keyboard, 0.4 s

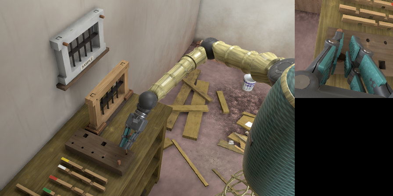R -55 1089 820, -42 71 -56, -81 -1 59, 14. Base. Camera 1214, 3 69 72, 100 -4 0

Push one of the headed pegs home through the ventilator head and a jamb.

> a4 r32 w8 i11 q8 j5 x13
